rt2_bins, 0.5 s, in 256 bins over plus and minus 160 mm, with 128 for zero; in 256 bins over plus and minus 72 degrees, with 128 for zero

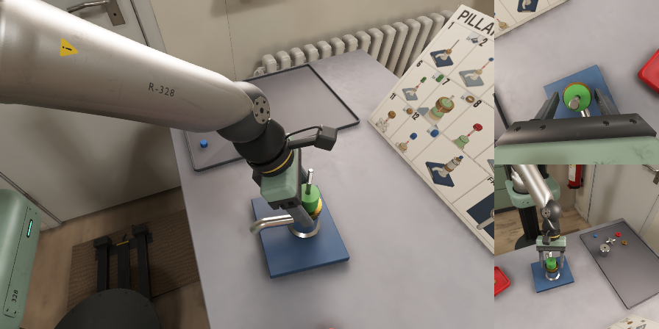R 673 -56 99, 39 -19 -90, -42 -91 1, 69. Base. Camera 527 -292 530, 13 63 -76, 95 -31 -9

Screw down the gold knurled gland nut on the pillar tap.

0 128 128 128 128 127 189 96 128 128 128
